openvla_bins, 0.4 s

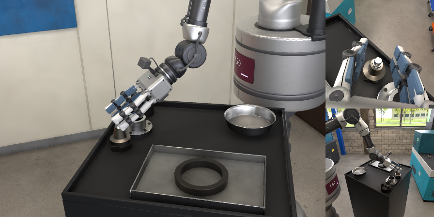R -119 18 1061, -76 65 -4, -39 -40 83, 54. Camera 1587, -4 -89 -45

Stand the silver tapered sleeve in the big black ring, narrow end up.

127 129 128 128 128 128 9
